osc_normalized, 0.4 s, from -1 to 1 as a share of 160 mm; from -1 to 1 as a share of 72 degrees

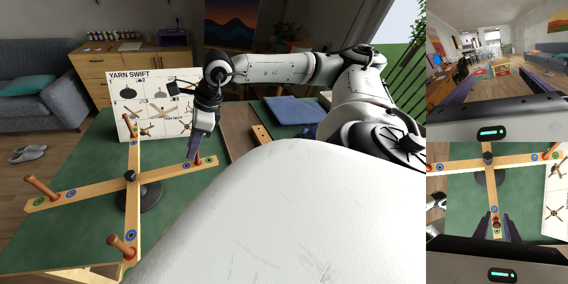R 380 -325 156, 23 18 -96, 61 -79 0, 36. L 2 657 388, 90 42 -7, 42 -91 0, 128. Base. Head -55 44. Camera 117 -67 539, 41 -59 -69, -82 -57 0

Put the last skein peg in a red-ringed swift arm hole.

[-0.001, -0.001, 0.278, 0.000, 0.000, 0.000, -0.19, 0.000, 0.000, 0.000, 0.000, 0.000, 0.000, -1.00, 0.000, 0.000, 0.000, 0.000, 0.000]
